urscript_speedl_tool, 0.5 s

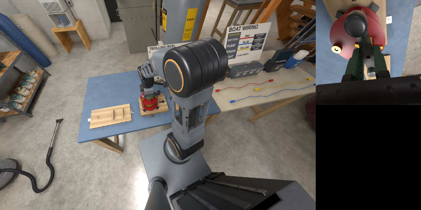R -57 541 413, 0 100 0, 22 0 -98, 21. Base. Head -22 58. Camera 1536, 0 85 53, 100 0 0

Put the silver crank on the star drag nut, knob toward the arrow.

speedl(in_tool([0.000, 0.000, 0.031, 0.00, 0.00, 0.00]), a=5)
rq_move(255)
set_base([0.000, 0.000, 0.000])
set_head([0.00, 0.00])
